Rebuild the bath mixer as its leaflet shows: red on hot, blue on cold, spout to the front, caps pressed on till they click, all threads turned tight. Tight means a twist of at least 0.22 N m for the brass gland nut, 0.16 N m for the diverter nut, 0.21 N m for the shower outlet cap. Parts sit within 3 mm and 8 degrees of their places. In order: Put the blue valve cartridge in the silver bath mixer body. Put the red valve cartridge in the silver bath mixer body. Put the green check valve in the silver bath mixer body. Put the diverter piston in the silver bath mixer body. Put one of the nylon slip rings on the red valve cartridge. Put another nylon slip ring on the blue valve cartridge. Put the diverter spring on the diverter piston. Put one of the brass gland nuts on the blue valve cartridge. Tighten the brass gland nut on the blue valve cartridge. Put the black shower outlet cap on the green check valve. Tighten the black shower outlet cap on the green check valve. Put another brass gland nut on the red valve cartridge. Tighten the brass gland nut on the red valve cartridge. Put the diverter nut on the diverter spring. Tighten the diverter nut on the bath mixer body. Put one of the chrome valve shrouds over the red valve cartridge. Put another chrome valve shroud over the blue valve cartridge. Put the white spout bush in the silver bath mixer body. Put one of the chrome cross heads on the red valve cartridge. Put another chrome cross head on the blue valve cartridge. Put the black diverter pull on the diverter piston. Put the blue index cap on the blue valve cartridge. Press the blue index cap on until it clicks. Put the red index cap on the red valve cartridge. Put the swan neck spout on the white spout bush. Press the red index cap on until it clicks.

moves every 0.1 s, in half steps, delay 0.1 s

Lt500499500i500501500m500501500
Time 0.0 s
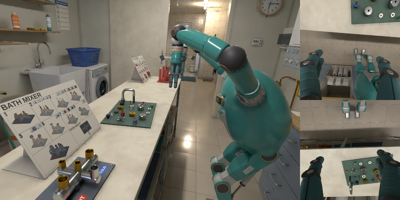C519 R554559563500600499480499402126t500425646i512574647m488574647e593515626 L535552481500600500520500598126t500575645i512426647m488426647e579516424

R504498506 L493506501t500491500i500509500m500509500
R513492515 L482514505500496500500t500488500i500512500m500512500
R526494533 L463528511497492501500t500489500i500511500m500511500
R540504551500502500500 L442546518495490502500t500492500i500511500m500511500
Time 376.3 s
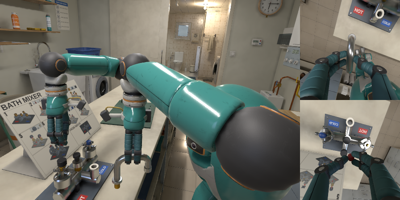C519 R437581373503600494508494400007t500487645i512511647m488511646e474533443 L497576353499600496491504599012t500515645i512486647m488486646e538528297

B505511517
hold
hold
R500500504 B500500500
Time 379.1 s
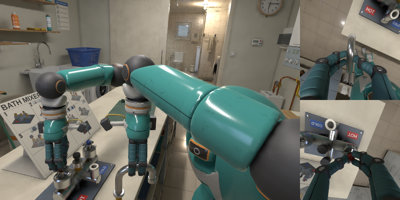C519 R442592361503600493512493401007t500488645i512512646m488511647e470538434 L499576345499600495486505599012t500515645i512487647m488486646e544528288

R496500503
hold
R497500501
R500502500 Li500518492m500518492
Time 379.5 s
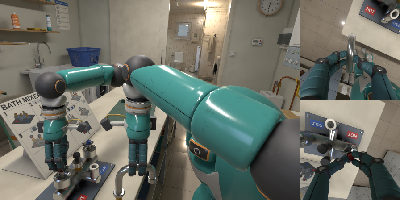C519 R441592361503600493512493401007t500488645i512512646m488511647e470538434 L499576345499600495486505599012t500515645i512487647m488486646e544528288

hold
hold
Ri500493498m500493497
R499500502
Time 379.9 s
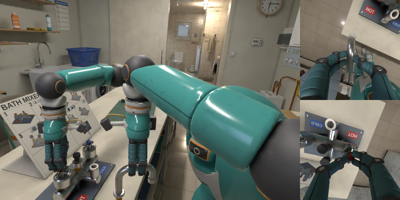C519 R442593361503600493512493401007t500488645i512512646m488511647e470538433 L499576345499600495486505599012t500515645i512486647m488486646e544528288

Rt500506498i500495499m500494498
Rt500502499i500498499m500498499
Rt500499500i500500499m500501500
Rt500498500i500502499m500502500
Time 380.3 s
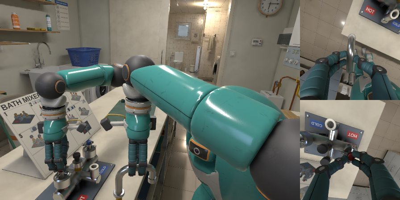C519 R442593361503600493512493401008t500488645i512513647m488512647e470538433 L499576345499600495486505599012t500515645i512486647m488486646e544528288

Rt500497500i500503500m500503500
Rt500497500m500503500
Ri500502500
Rm500502500
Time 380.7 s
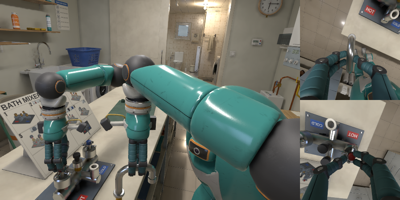C519 R441593361503600493512493401014t500484645i512516647m488515647e470538434 L499576345499600495486505599012t500515645i512486647m488486646e544528288

R500498500m500501500
R500486500
R502476496
R503480479i500499500
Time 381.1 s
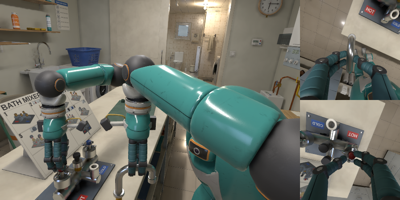C519 R441591361503600493512493401016t500484645i512517647m488516647e470538433 L499576345499600495486505599012t500515645i512486647m488486646e544528288

R505490467t500499500e514492462
R504500473
R501504489
R500512500
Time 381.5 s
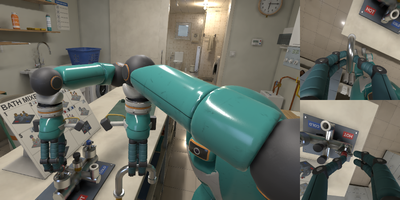C519 R442589356503600493512493401016t500483645i512516647m488516647e472537428 L499576345499600495486505599012t500515645i512486647m488486646e544528288

R499516502
R500522500
R501526498t500498501
R500526496
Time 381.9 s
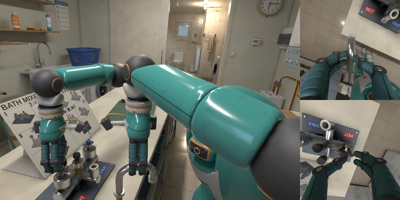C519 R442590357502600493512493401014t500485644i512516647m488516647e472537428 L499576345499600495486505599012t500515645i512486647m488486646e544528288

R501524494t500496503
R499524497
R499524502t500496503
R500524500t500495503
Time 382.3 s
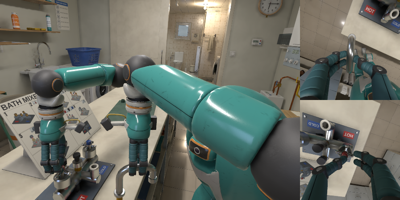C519 R442590357502600494512494401014t500485644i512516647m488516647e472537428 L499576345499600495486505599012t500515645i512486647m488486646e544528288

R500524496t500494504
Rt500493504
Rt500493504
Rt500492504
hold
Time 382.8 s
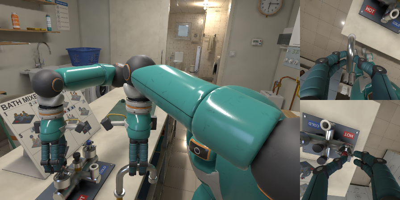C519 R442590357502600494512493401015t500485645i512516647m488516647e472537428 L499576345499600495486505599012t500515645i512486647m488486646e544528288

Rt500492504
R499518497
R501508498t500491503
R501500498
R500496504
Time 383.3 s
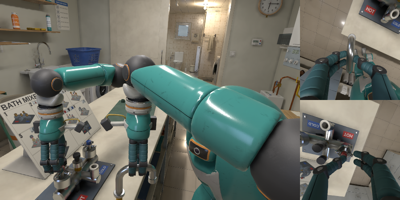C519 R442590356502600494512494401017t500482646i512516647m488516647e472537427 L499576345499600495486505599012t500515645i512486647m488486646e544528288

R498498521
R497504534t500502499
R496520527t500505498
R497530510t500506498
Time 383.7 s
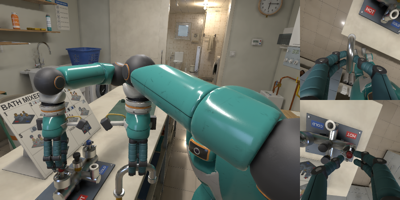C519 R442590361503600493512493401022t500477647i512516647m488516647e471537432 L499576345499600495486505599012t500515645i512486647m488486646e544528288

R498524499
hold
R500502500
hold
Rt500505500m500495500
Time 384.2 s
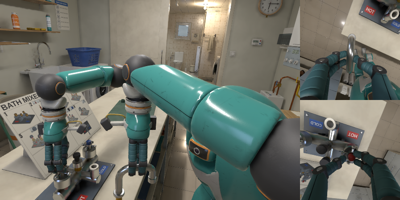C519 R441594361503600493512493401017t500482646i512516647m488516647e470539434 L499576345499600495486505599012t500515645i512486647m488486646e544528288

Rt500506500m500494500
Rt500506500m500494500
Rt500506500m500499500
Rt500502499m500498499
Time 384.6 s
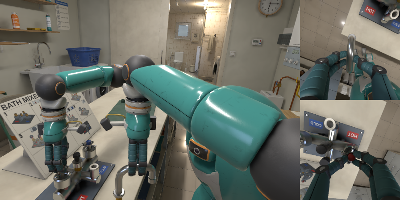C519 R441594361503600493512493401009t500488646i512516647m488512648e470539433 L499576345499600495486505599012t500515645i512486647m488486646e544528288

Rt500505498i500496499m500494498
Rt500508496i500493498m500491497
hold
hold
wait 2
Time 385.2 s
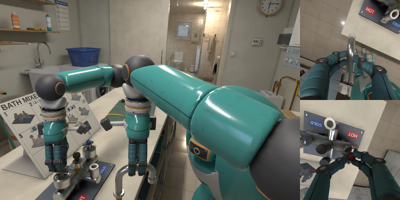C519 R441594361503600493512493401007t500489645i512515646m488510647e470539433 L499576345499600495486505599012t500515645i512486647m488486646e544528288

R500496500
R500492500
hold
Rt500509496i500493497m500493497
Rt500510496i500492497m500492497
Rt500511495i500491496
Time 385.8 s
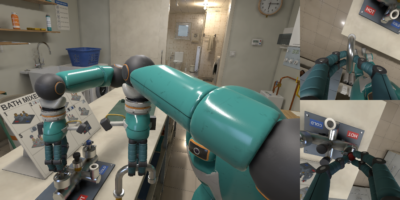C519 R441593361503600493512493401006t500489646i512515646m488510647e470539433 L499576345499600495486505599012t500515645i512486647m488486646e544528288

Rt500508497i500493498m500494498
Rt500503499i500498499m500498499
Rt500499500i500501500m500501500
R502496501500502500500t500498500i500502500m500502500
Rt500497500i500503500m500503500
Rt500496500i500504500m500504500
R500500500t500493499i500505500m500508499
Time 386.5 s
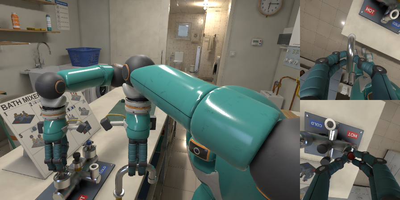C519 R441593361503600493511493401011t500487646i512517647m488512647e470539433 L499576345499600495486505599012t500515645i512486647m488486646e544528288

R501490503i500502500m500508499e504486502
R504478506500498500500i500499500m500504500 L499498502
R510470525499496502500t500499500m500501500 L493492510500502500500
R519472547502494501500 L485484522500506500500
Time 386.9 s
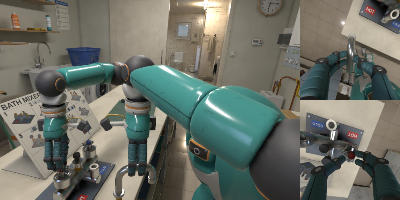C519 R442590362503600493512493401023t500480645i512520647m488520646e471536434 L499576345499600495486505599012t500515645i512486647m488486646e544528288

R528476574502492501500 L468474542500514500500
R536484594502490501500 L453468559500520500500
R541488607504488502500 L445470571500524500500
R544492611504488502500e511482608 L444474573501526503500
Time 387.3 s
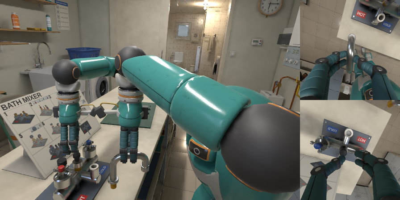C519 R448585376502600494517494402022t500480645i512519647m488520647e469532451 L493571353499600495495504600012t500515645i512486647m488486646e537526296

R545492609504488502500 L449490568499526502500
R545494609504486500500 L455504560500522500500
R545498609504486500500 L465514543500514500500e474502543
R542504605504488500500 L478514527502508501500
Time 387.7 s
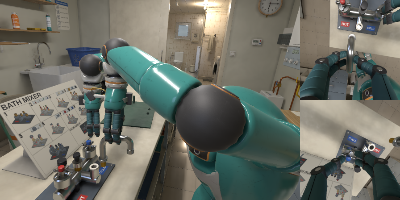C519 R457583400500600496527497404022t500480645i512519647m488520647e473530475 L481569368498600496514505599012t500515645i512486647m488486646e526526311

R539510593504490500500 L491508513501504503500
R533516578504492500500
R523516554503494499500
R513514533503496499500
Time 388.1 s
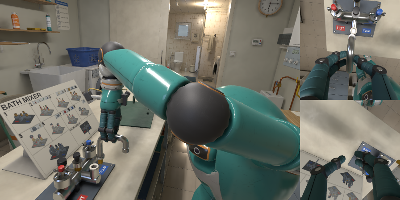C519 R465585420499600499534499406022t500480645i512519647m488520647e481532494 L479571372497600496518504598012t500515645i512486647m488486646e524527314

R505510513
hold
R500500500
hold
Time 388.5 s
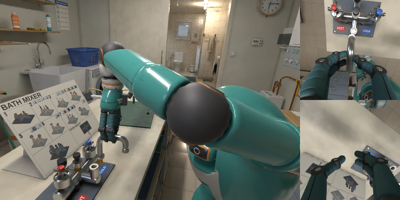C519 R467587424500600500536500407022t500480645i512519647m488520647e483533498 L479571372497600496517504598012t500515645i512486647m488486646e524527314

L497498501
L491502505500502500500
L482506509
L474514512499502502500
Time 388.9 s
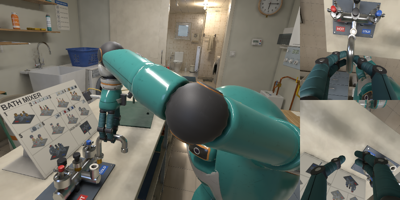C519 R467587424500600500536500407022t500480645i512519647m488520647e483533498 L477571372497600496518504598012t500515645i512486647m488486646e524527315

L471520513
L482524509501502503500
L494524504
L500524500
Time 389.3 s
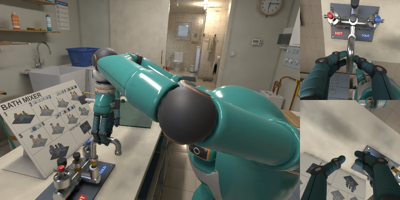C519 R467587424500600500536500407022t500480645i512519647m488520647e483533498 L473576374496600496519505598012t500515645i512486647m488486646e521529318

L500524500
L500524500
L500522500
L500514500
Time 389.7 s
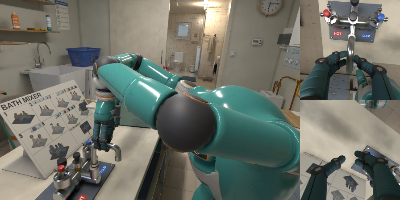C519 R467587424500600500536500407022t500480645i512519647m488520647e483533498 L473581374496600496520504598012t500515645i512486647m488486646e520532317

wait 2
Lt500484493i500514495m500514494
Lt500494498i500505499m500505499
Lt500501500i500499500m500499500
L500500500500502500500t500502500i500498500m500498500
Lt500503500i500497500m500497500
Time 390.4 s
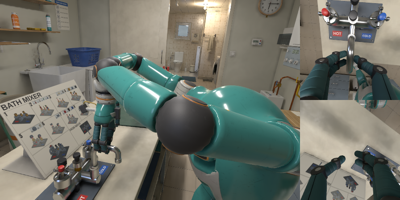C519 R467587424500600500536500407022t500480645i512519647m488520647e483533498 L473582374496600496519504598014t500517646i512486647m488485647e520533317

L500498500t500503500i500496500m500496500
L500486500t500505500i500494500m500495500
L500472500500498500500i500495499
L502454496500496500500
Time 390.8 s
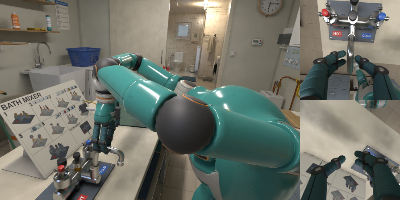C519 R467587424500600500536500407022t500480645i512519647m488520647e483533498 L473581374496600496520504598022t500521646i512481647m488481647e520532317

L502444492501494498500
L505456480501494498500m500499500
L511480465501492498500
L518506442503490499500
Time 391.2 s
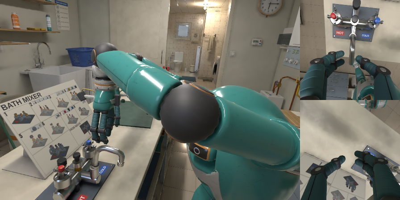C519 R467587424500600500536500407022t500480645i512519647m488520647e483532498 L473571372497600497517504599027t500523646i512478646m488479647e522528317

L523528422504488497500
L527546409502486496500
L530552403502484496500e549522419
L527552409502486496500
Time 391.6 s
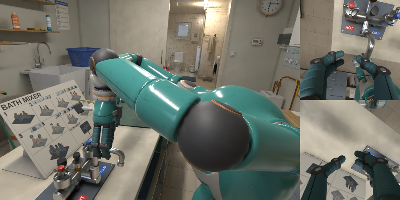C519 R467587424500600500536500407022t500480645i512519647m488520647e483533498 L478576357498600498508502600028t500523646i512478646m488478647e528531303

L523546422504488497500
L516534445
L511520468501496498500
L505510485
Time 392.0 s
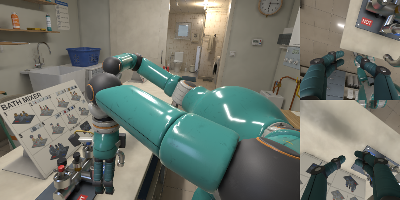C519 R467587424500600500536500407022t500480645i512519647m488520647e483533498 L483586340500600500499500600028t500523646i512478646m488478647e538536290

hold
hold
hold
hold
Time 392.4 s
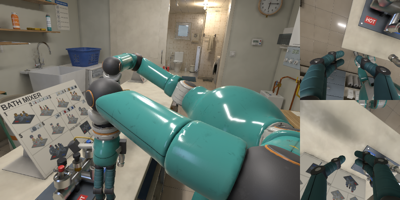C519 R467587424500600500536500407022t500480645i512519647m488520647e483533498 L483587338500600500499500600028t500523646i512478646m488478647e539537288

hold
hold
hold
hold
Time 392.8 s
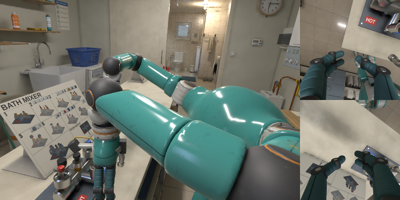C519 R467587424500600500536500407022t500480645i512519647m488520647e483533498 L483587338500600500499500600028t500523646i512478646m488478647e539537288

hold
hold
hold
hold
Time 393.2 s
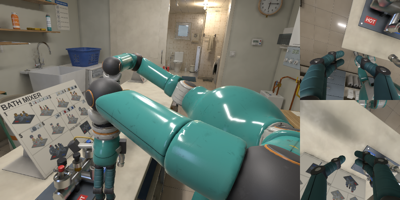C519 R467587424500600500536500407022t500480645i512519647m488520647e483533498 L483587338500600500499500600028t500523646i512478646m488478647e539537288

done
